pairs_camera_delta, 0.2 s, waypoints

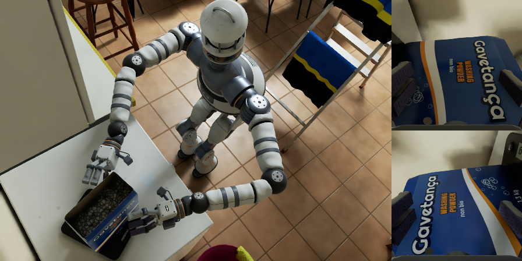R -319 194 990, -19 84 -50, -2 51 86, 120. L -205 286 953, -93 22 -28, 12 -54 -83, 120. Camera 1982, 14 -47 -87

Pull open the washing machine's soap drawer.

R: position x=-6 y=-15 z=+4 rotation rx=+0.2 ry=-0.1 rz=+0.2 grip=-1 | L: position x=+23 y=-5 z=+6 rotation rx=-0.3 ry=+0.3 rz=+0.4 grip=-1
